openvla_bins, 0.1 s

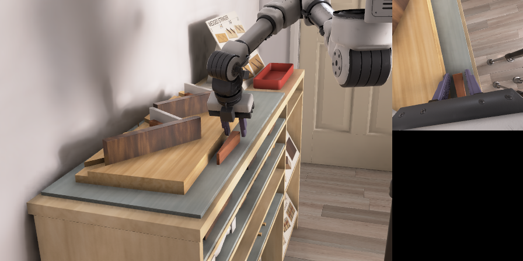R 107 1 1305, 18 70 69, 94 8 -33, 35. Base. Camera 477, -3 -94 -33

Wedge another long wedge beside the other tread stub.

128 128 128 128 128 128 0 128 128 128
